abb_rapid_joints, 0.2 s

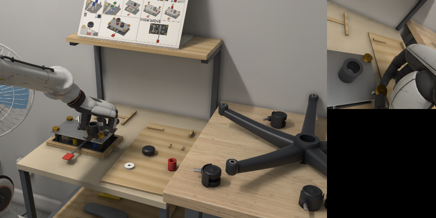R joints 1 -16 134 -46 38 47, 517 -60 72, 3 -2 -100, 86 -52 4, 9, tips 24 45 154, 26 86 157, 9 64 89, -14 60 80, -31 59 72. Torso joints 342. Base. Camera -494 -785 785, 81 39 -44, 43 -90 1
MoveAbsJ [0.7,-15.8,133.5,-46.5,37.6,46.9], vmax, fine, tool0;
g_MoveTo 8.9;
Set_thumb [24.5,44.7,154.3];
Set_index [25.5,85.9,156.8];
Set_middle [8.8,63.9,88.9];
Set_ring [-14.1,60.0,79.7];
Set_little [-31.0,59.5,72.1];
Set_torso [342.2];
Set_base [0.0,0.0,0.0];

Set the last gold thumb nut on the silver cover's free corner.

MoveAbsJ [0.1,-15.4,133.3,-47.0,37.9,47.7], vmax, fine, tool0;
g_MoveTo 0.0;
Set_thumb [25.4,48.8,153.0];
Set_index [26.1,81.9,155.2];
Set_middle [8.9,63.9,88.8];
Set_ring [-14.3,60.4,79.6];
Set_little [-30.4,59.4,71.9];
Set_base [0.0,-0.1,0.0];
